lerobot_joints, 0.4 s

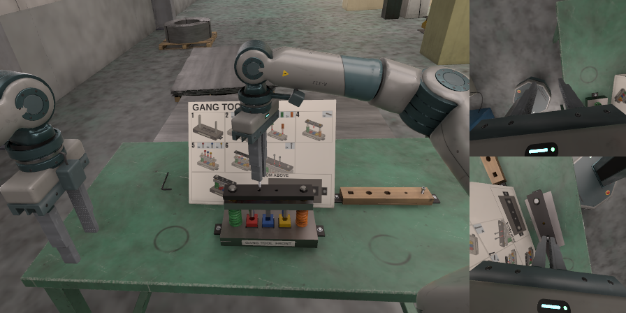R joints 111 10 -87 77 -71 101 -155, 615 14 1049, -1 0 -100, -70 71 0, 9. L joints 148 57 -124 107 -58 98 113, 486 379 1087, 0 1 -100, 94 -35 0, 57. Torso joints 561. Base. Camera 45 193 1485, 82 -18 -54, -26 -96 -7
{"right_j1.pos": 111.4, "right_j2.pos": 10.3, "right_j3.pos": -86.7, "right_j4.pos": 77.2, "right_j5.pos": -70.7, "right_j6.pos": 101.4, "right_j7.pos": -155.1, "right_grip.pos": 7, "left_j1.pos": 147.8, "left_j2.pos": 56.8, "left_j3.pos": -123.9, "left_j4.pos": 107.3, "left_j5.pos": -58.2, "left_j6.pos": 98.3, "left_j7.pos": 113.3, "left_grip.pos": 44, "t1.pos": 560.9, "forward.pos": 0.0, "left.pos": 0.0, "turn_left.pos": 0.0}

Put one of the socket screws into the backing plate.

{"right_j1.pos": 110.7, "right_j2.pos": 10.1, "right_j3.pos": -87.0, "right_j4.pos": 77.4, "right_j5.pos": -71.3, "right_j6.pos": 100.7, "right_j7.pos": -155.0, "right_grip.pos": 0, "left_j1.pos": 147.8, "left_j2.pos": 56.8, "left_j3.pos": -123.9, "left_j4.pos": 107.3, "left_j5.pos": -58.2, "left_j6.pos": 98.3, "left_j7.pos": 113.3, "left_grip.pos": 44, "t1.pos": 560.9, "forward.pos": 0.1, "left.pos": -0.1, "turn_left.pos": 0.0}
